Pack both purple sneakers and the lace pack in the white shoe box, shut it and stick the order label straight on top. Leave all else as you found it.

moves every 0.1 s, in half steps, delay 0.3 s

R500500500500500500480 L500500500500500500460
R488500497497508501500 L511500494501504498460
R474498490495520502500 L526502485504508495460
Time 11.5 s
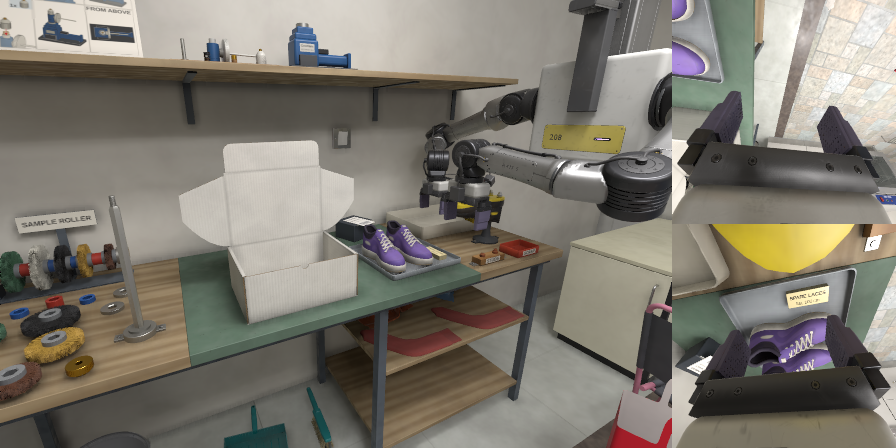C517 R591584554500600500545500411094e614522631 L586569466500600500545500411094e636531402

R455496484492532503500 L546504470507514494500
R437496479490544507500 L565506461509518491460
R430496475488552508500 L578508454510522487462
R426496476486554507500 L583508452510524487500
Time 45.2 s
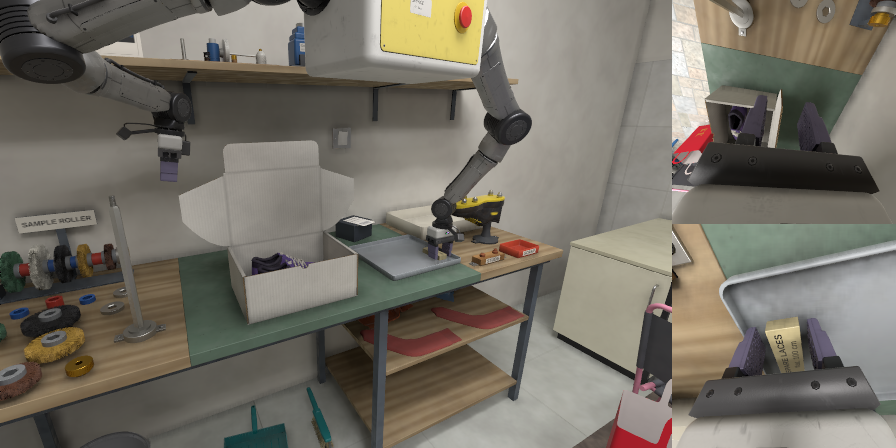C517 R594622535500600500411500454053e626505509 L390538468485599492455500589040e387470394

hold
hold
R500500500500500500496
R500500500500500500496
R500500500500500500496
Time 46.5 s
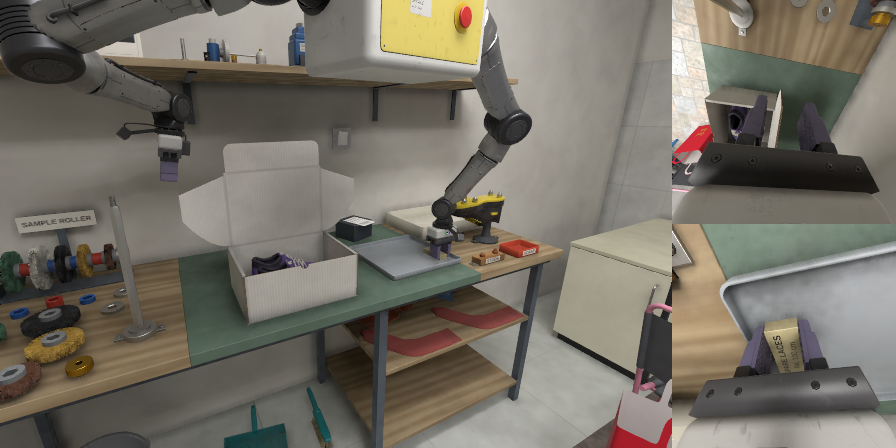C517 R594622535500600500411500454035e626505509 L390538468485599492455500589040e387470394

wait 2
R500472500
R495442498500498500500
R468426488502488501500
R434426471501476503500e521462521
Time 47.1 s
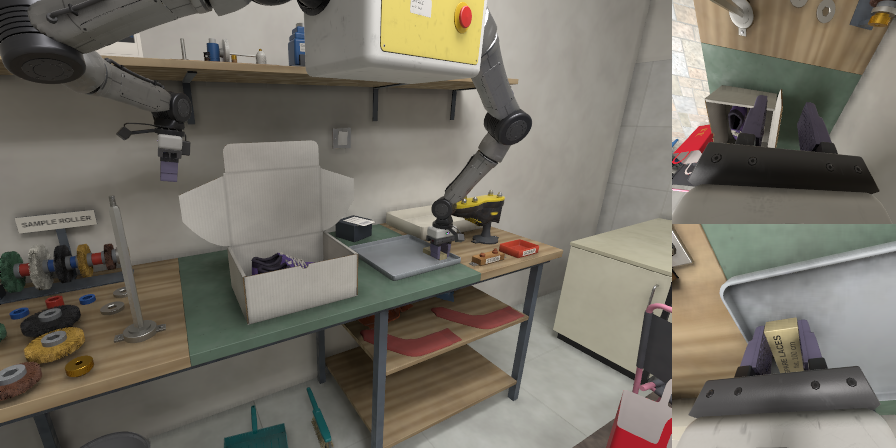C517 R594621535500600500411500454034e626505509 L390538468485599492455500589040e387470394

R404438455500464504500
R389454448500458504500
R382464445502456505500
R381464447501456507500
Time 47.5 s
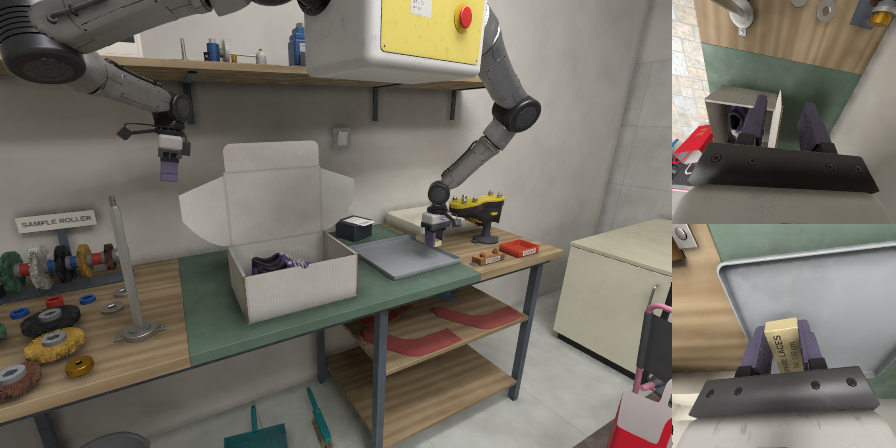C517 R584606531499600501418499443034e632496512 L390538468485599492455500589040e387470394

R383464448501456507500
R385462449502456505500
R386462447502456505500
R386460447500456504500
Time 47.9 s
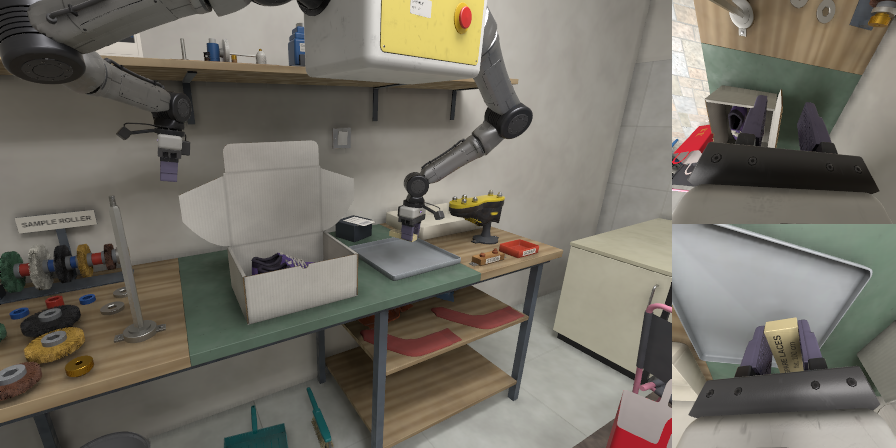C517 R559597519494600501441497419034e628501513 L390538468485599492455500589040e387470394

R386460447500456504500
R385462449502456505500
R386466447502456505500e408540509
R384472446501454507500
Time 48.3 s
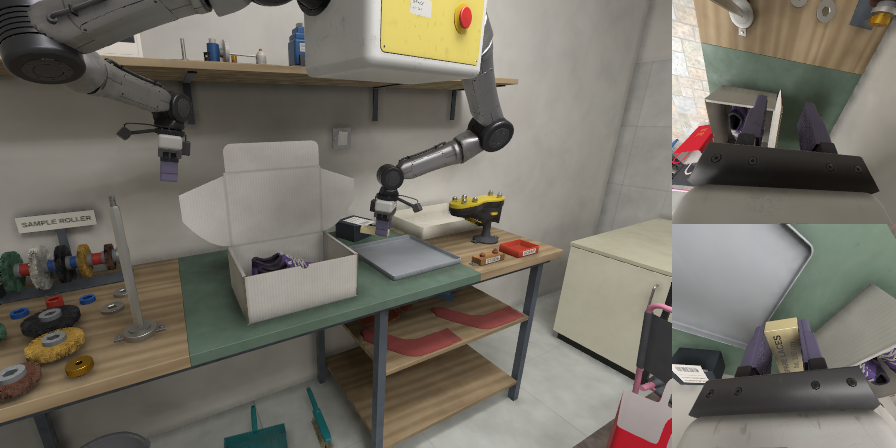C517 R534589508491600499471496404034e616510513 L391538469485599492455500589040e387470394

R381482447501452507500
R382492445502454505500
R384504446502454505500
R391514449500456504500
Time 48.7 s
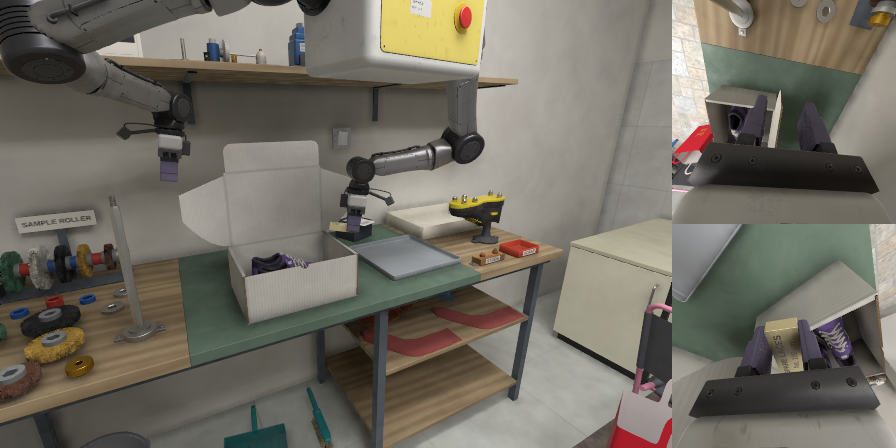C517 R509582496487599497505497400034e596519515 L390538469485599492455500589040e387470394

R415516460500466504500
R441514471500476504500
R473508486501488503500
R491502496
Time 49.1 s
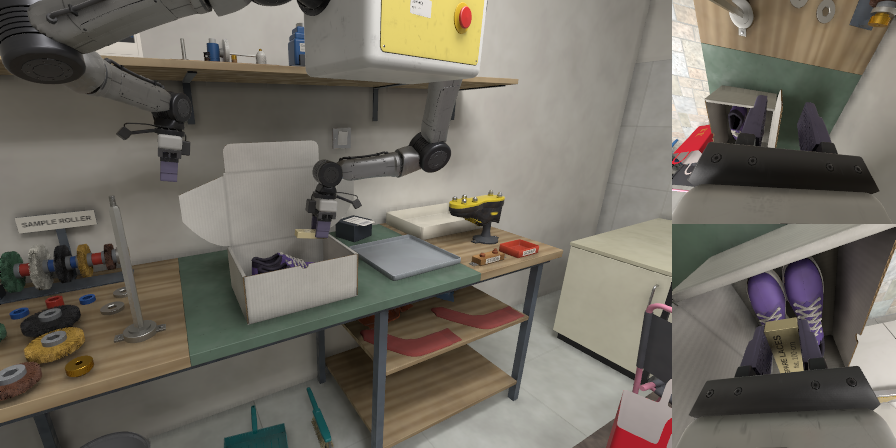C517 R485584485485599493538499407034e571525513 L390538468485599492455500589040e387470394

hold
hold
hold
R498524499
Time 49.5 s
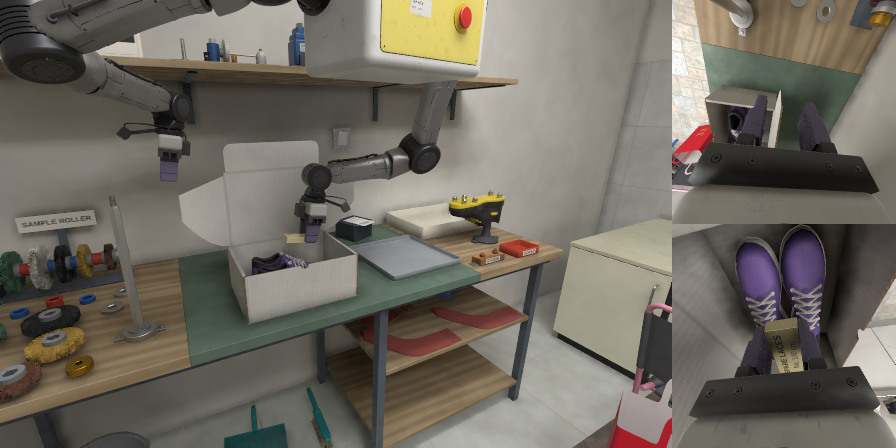C517 R479585482484598492545500411034e563526511 L391538469485599492455500589040e387470394

R495550498
R492564494
R491562496
R493550497
R495536496500500500510
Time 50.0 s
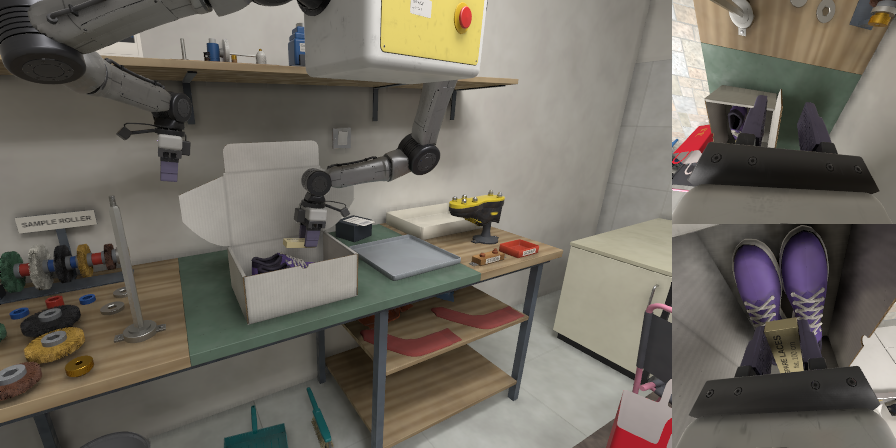C517 R479590482484598492545500411034e562527509 L390538469485599492455500589040e387470394

R497518497500500500509
R498506499
R499500502
hold
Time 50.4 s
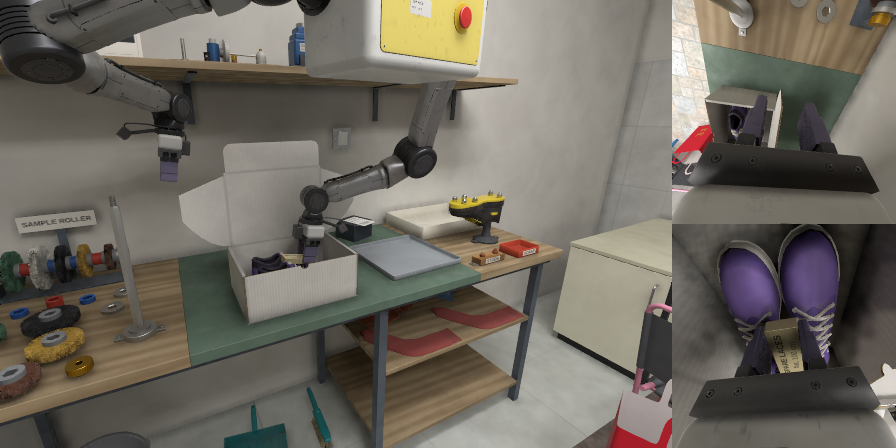C517 R477602481484598492545500411034e558528505 L390538468485599492455500589040e387470394

hold
hold
hold
hold
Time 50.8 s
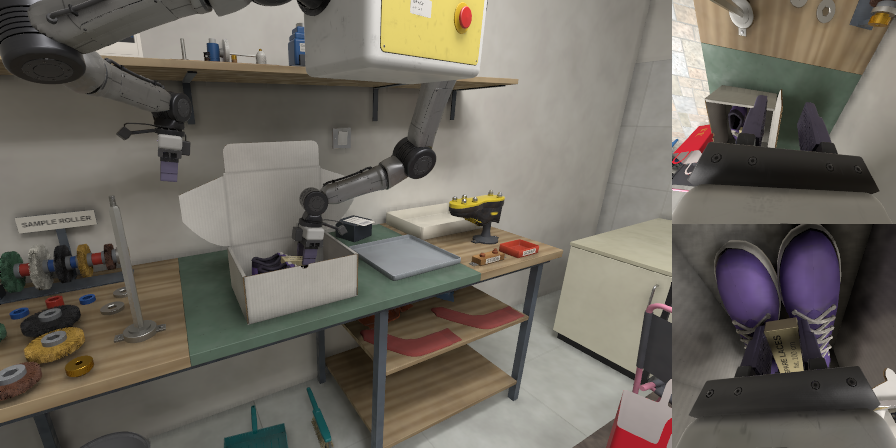C517 R477602481484598492545500411034e558529504 L390538468485599492455500589040e387470394

hold
R500474500
R504444502
R518420514
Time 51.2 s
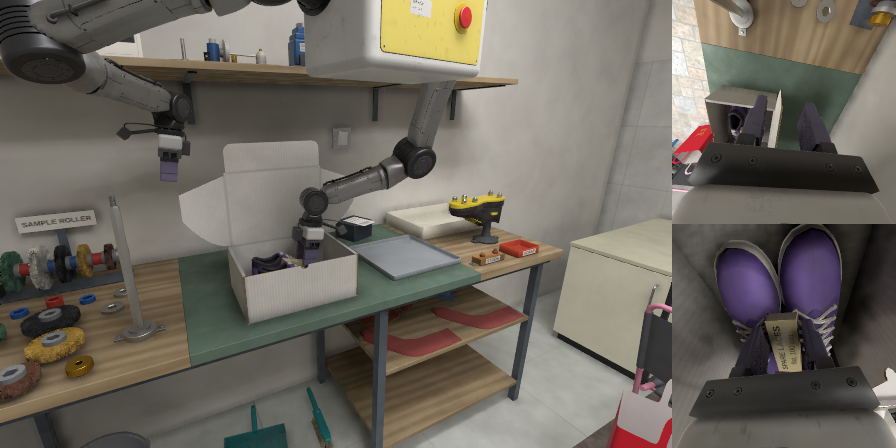C517 R477602481484598492545500411043e558529504 L390538468485599492455500589040e387470394

R539410526499500502497e550478551
R566418543
R587434556497500501500
R597444563497500503500
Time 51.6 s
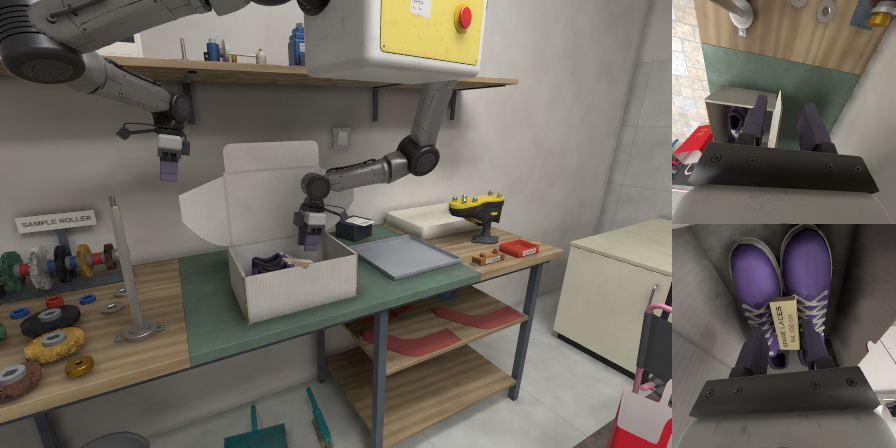C517 R479589483484598492545500411043e562527508 L390538468485599492455500589040e387470394

R596446565
R596446565498500504500
R596446565496500505500
R597448567496500505500
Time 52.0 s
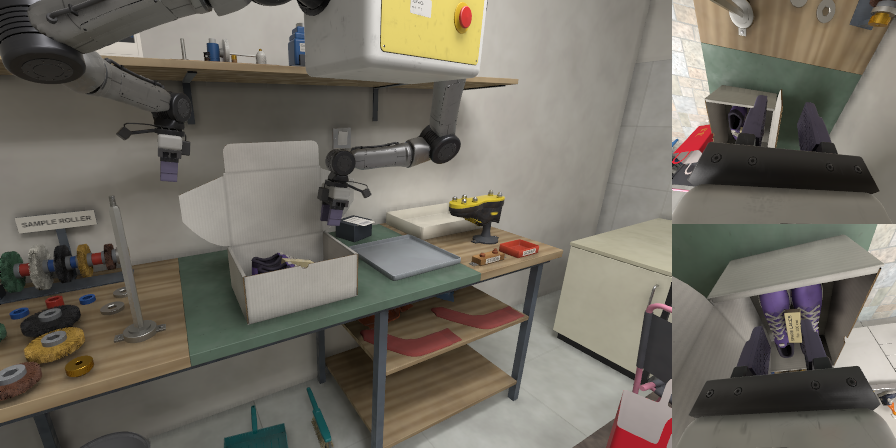C517 R498575495482598491545500411040e581520521 L390538468485599492455500589040e387470394

R594448570498500505500
R582448576498500505500
R569446586495500506500
R533446593494500508500
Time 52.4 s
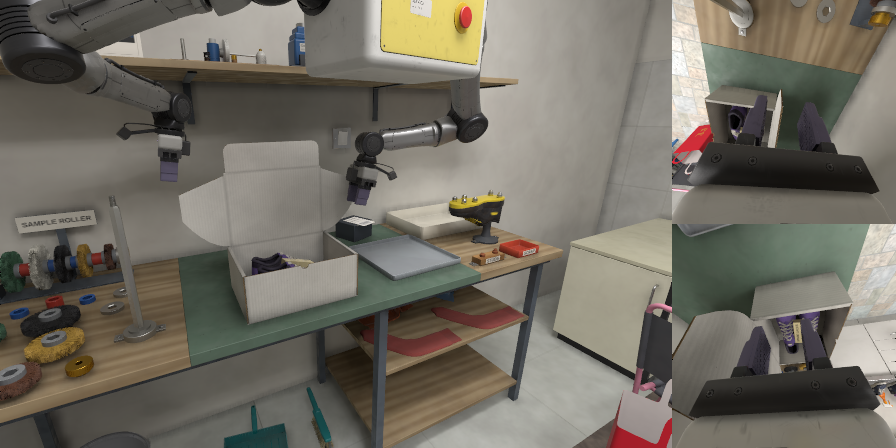C517 R518563509478597489545500411040e604504530 L391538469485599492455500589040e387470394

R498448593496500509500
R470458568496500509500
R462472540
R476488515499500502500
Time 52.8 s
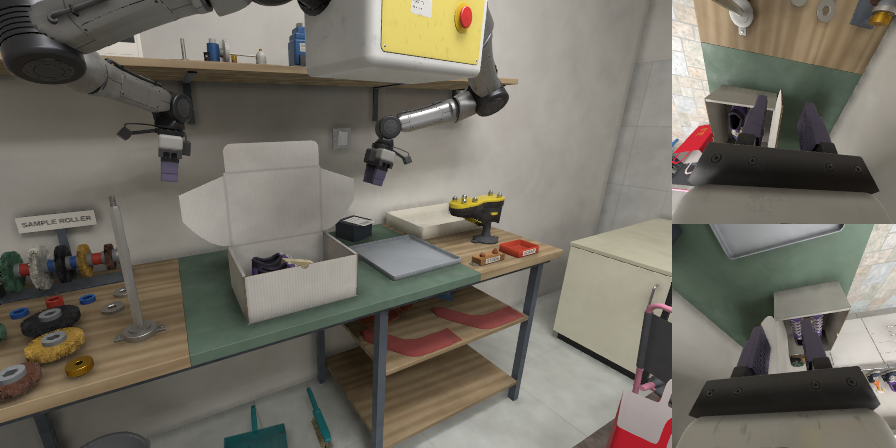C517 R529551528473595486545500411040e620484535 L391538469485599492455500589040e387470394

hold
R500500500
hold
hold
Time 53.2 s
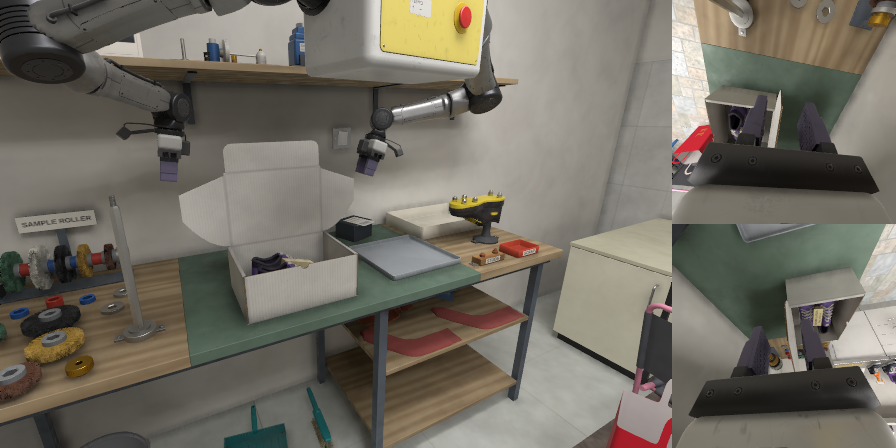C517 R523546536470594485545500411040e617482538 L390538468485599492455500589040e387470394

R484516491500502500500 L509522504
R467532481 L516546509
R456542476500502500500 L520560509
R453542477 L520560509e510526522
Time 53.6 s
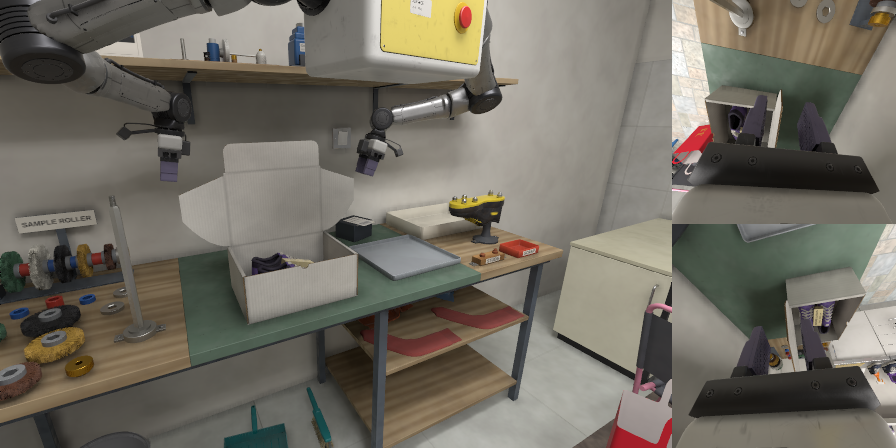C517 R523546536470594485545500411040e617482538 L391538469485599492455500589040e387470394

R461536480 L518552508e508520521
R472526485 L512538508
R486514492 L507520503
hold
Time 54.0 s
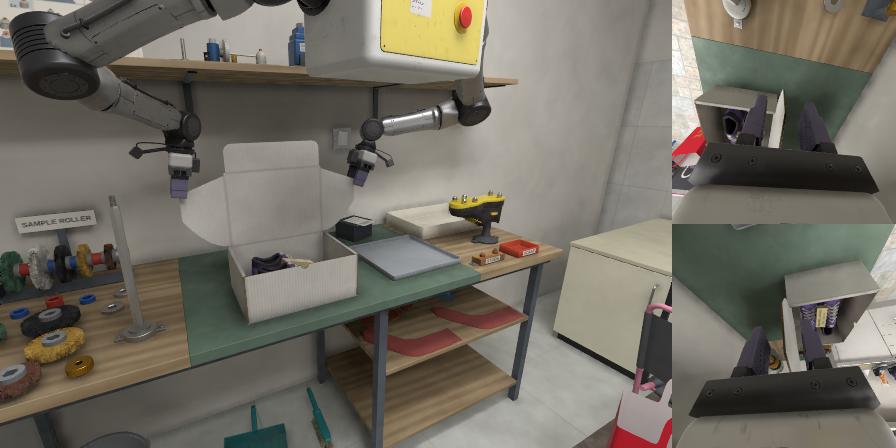C517 R514555531469594485544500410040e609492537 L395551471485599492455500589040e389476398

hold
R502500501500500500460 L500500500500500500460
R500500500
hold
hold
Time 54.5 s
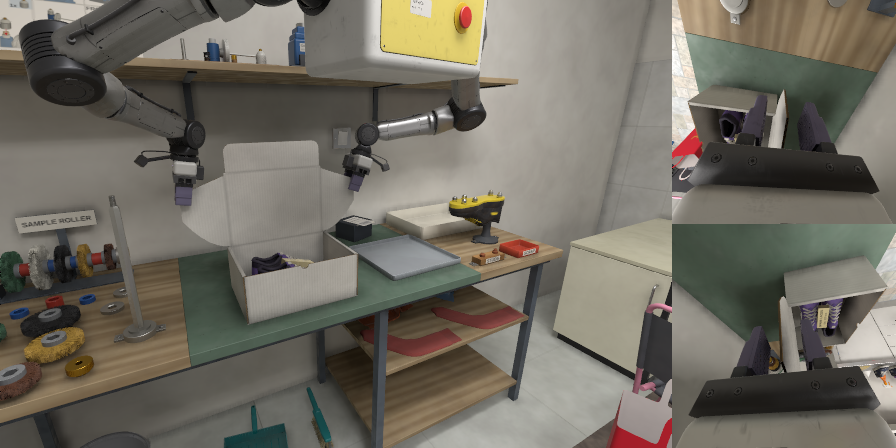C517 R511558529469594485544500410040e605496537 L396554471485599492455500589040e390478400

hold
hold
hold
hold
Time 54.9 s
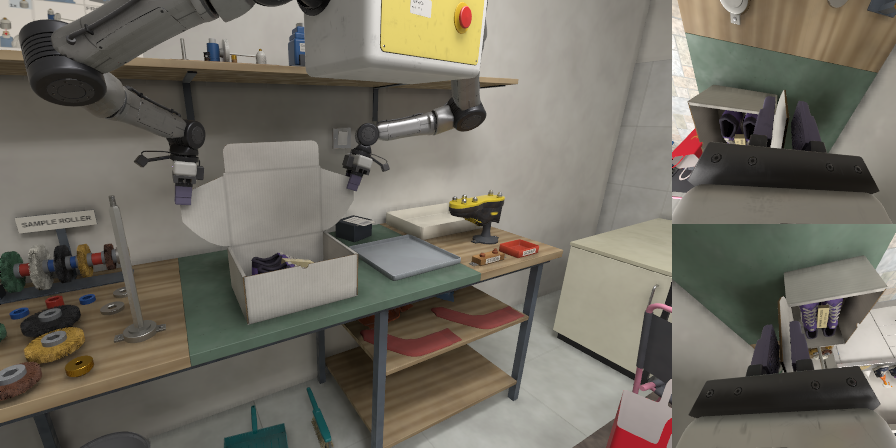C517 R511558529469594485544500410012e605496537 L396554471485599492455500589019e390478400

hold
L500500500
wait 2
R504500491500514500500 L507500490500486500500
R508502477500528500500 L515500476500472500500
R510502463502540501500 L526500466500460500500
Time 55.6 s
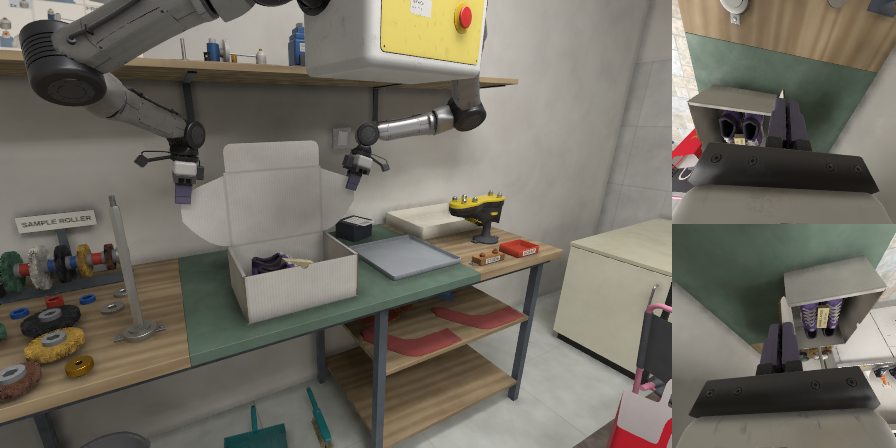C517 R511558529469594485544500410002e605496537 L396554471485599492455500589003e390478400

R509502456500548500500 L532500462500452500500
R504502451499552502500 L538500464500448500500
R500500452497554501500 L543500467498446499500
R493500451497552501500 L546500470498446499500
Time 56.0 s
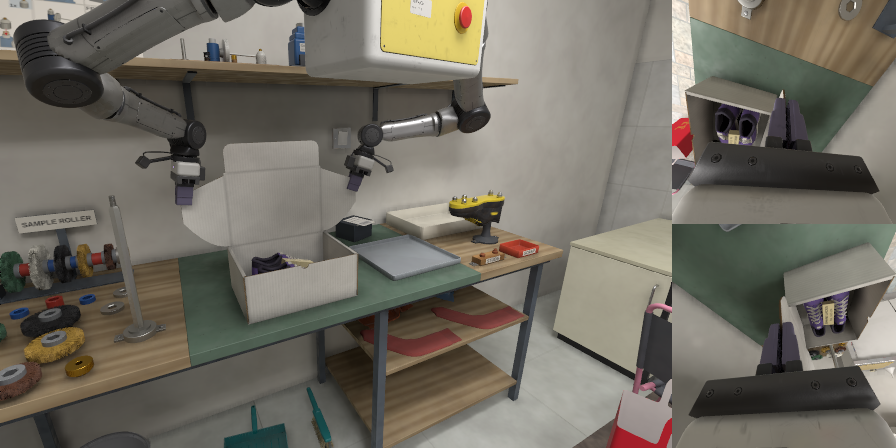C517 R513558525467594492527501404002e608497534 L399554467486599490439499579003e390479397

R491500452500552500500 L548500475498448499500
R484500451500552500500e478552451 L550500481498448499500
R481500454500550500500 L550500485498448499500
R476500456500550500500 L552500491498448499500
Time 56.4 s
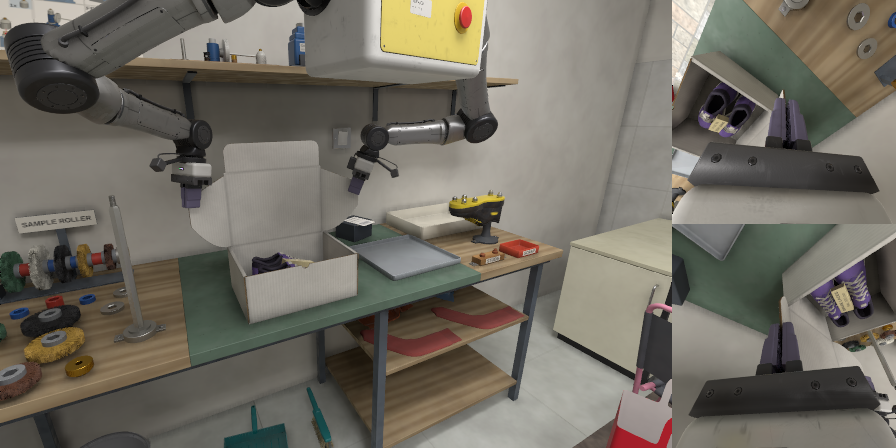C517 R514558515466594505487500401003e610506525 L407554460491599486413499549003e392482392

R473500457500552500500 L555500494500448500500
R470500460500552500500 L555500500498448499500
R465502465499550502500 L552500506500448500500e509520510
R463504464503550503500 L554504507502448501500
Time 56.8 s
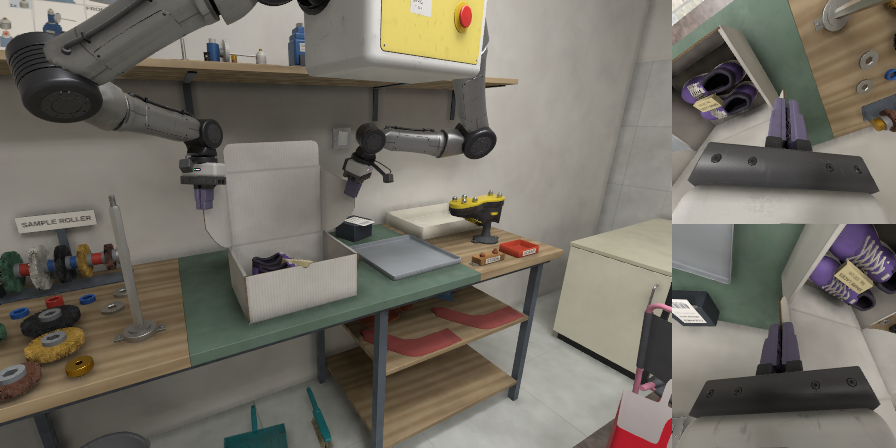C517 R510558505470594518450500414003e604517513 L418554456498599483401500512003e394485390

R466510463508548506500 L553510504508452501500
R478526455518540513500e476524430 L551528490521462507500
R493542451530528520500e504512436 L546544475534472513500
R509554451539514522500e524504447 L539560461541484516500
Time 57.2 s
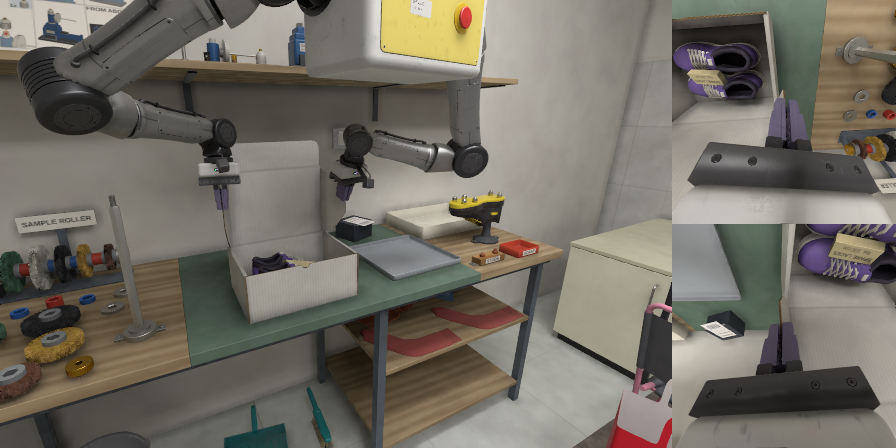C517 R504558497479593529420500440003e593529497 L430555457504599485404499472003e396490391

R516562459543504521500e529500458 L528568458544494520500
R517568466545500522500e521500463 L519574462545500522500
R516568470542500519500e506504468 L516576468543500521500
R511556476533500515500 L511564474535500515500
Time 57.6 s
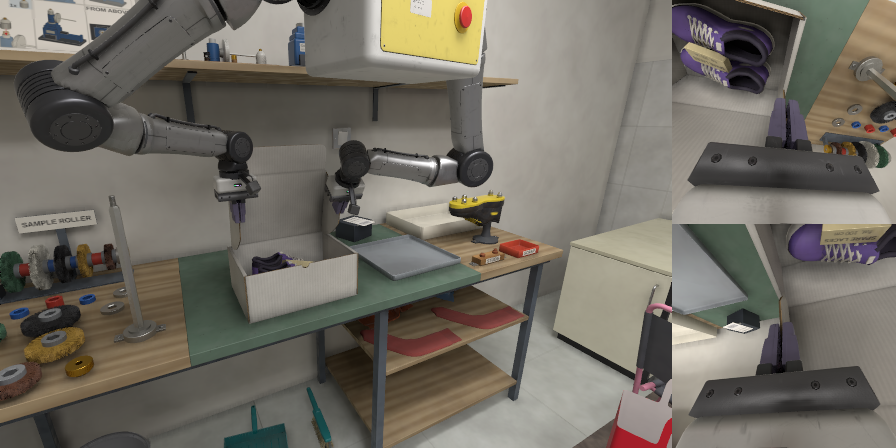C517 R502566487475581553409498460003e592532483 L440563452496600509413501452003e401496380

R505542485524500511500 L508548482524500511515
R501522492513500506500 L504526491511502505500
R501508498 L502512496502502501500
R500502500
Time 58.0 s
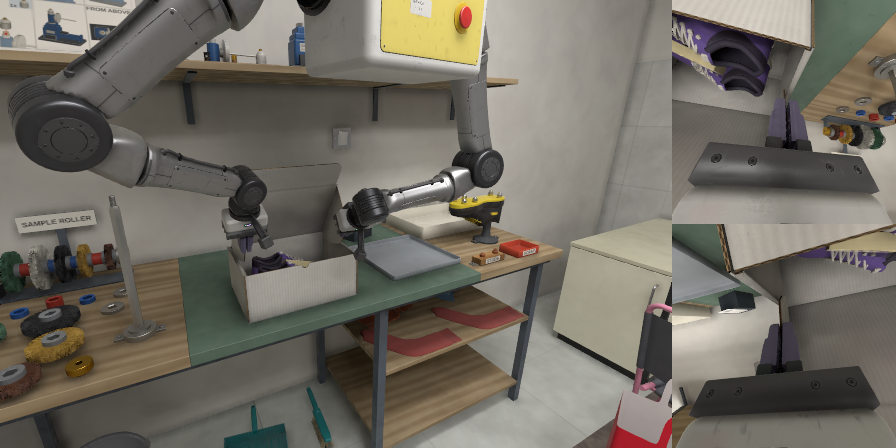C517 R505579481464555575409497458003e594533477 L443578445480589540413503452003e410502366

hold
hold
L498500499
hold
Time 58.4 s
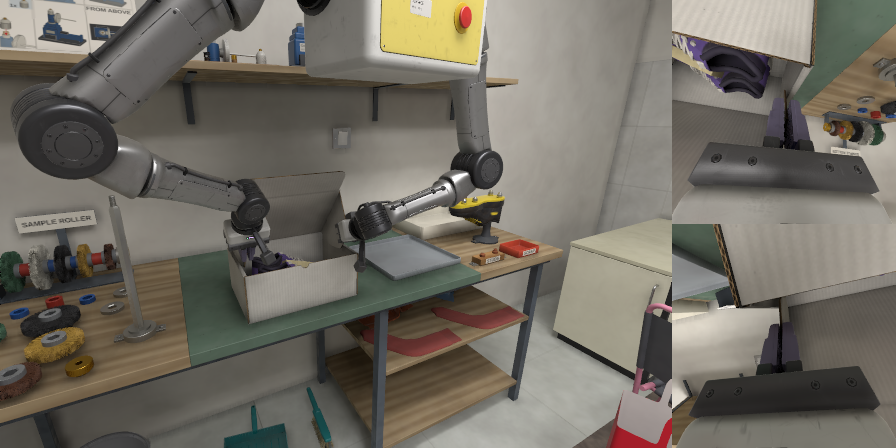C517 R505582480462549578409497458002e593533475 L444582444478586546412503452011e412503364

hold
L505476489
L510450474500502500500
L502428457497512503500
L486416448492524508500
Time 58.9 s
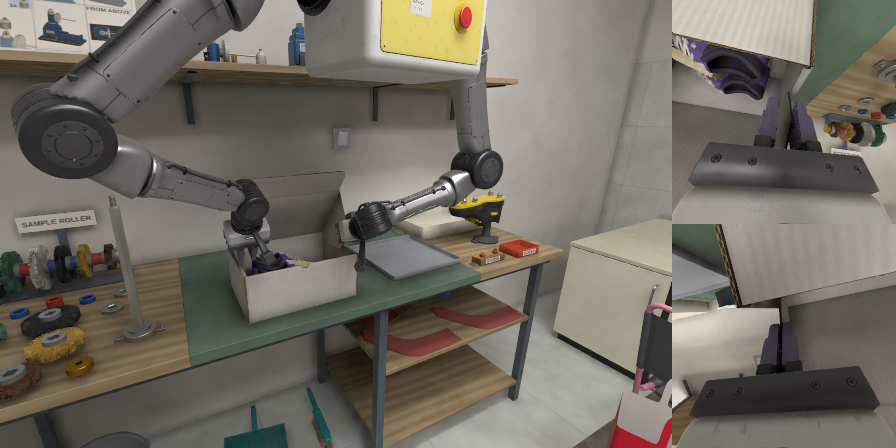C517 R505582480462549578409497458002e593533475 L444582444479587545412503452018e412503364

L464416453487538510500
L445426467484550512540
L434432490483556514540
L436432511483556514540
